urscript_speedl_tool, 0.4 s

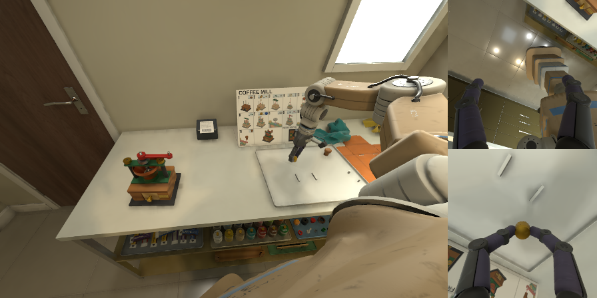R 318 511 510, 0 100 1, -75 0 -66, 18, tips 0 -18 145, 0 17 146. L -416 150 -16, 0 100 0, 81 0 58, 126, tips 0 75 146, 0 -74 147. Base. Head -36 42. Camera 589, 0 67 74, 100 0 0

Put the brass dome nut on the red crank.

speedl(in_tool([-0.078, 0.127, -0.065, 0.00, 0.01, -1.30]), a=5) # right
rq_move(248) # right
set_thumb([0.000, 0.000, 0.000]) # right
set_index([0.000, 0.000, 0.000]) # right
speedl(in_tool([0.000, 0.000, 0.000, 0.00, 0.00, 0.00]), a=5) # left
rq_move(0) # left
set_thumb([0.000, 0.000, 0.000]) # left
set_index([0.000, 0.000, 0.000]) # left
set_base([0.000, 0.000, 0.000])
set_head([0.00, 0.00])
